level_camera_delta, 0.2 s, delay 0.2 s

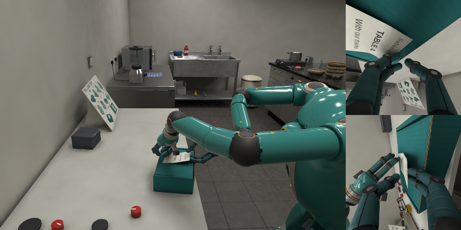R 87 526 922, -93 37 4, 37 93 -3, 15, tips 0 -16 145, 12 17 147, -12 17 147. L -39 536 941, -26 85 47, -88 -1 -47, 6, tips 0 11 145, 12 -15 148, -12 -9 146. Base. Camera 636, 1 36 93, 100 -2 0

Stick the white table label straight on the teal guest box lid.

R537481529500500499504t500500500i500509500m500498499 L520494499499500500502t500500500i500498501m500500500
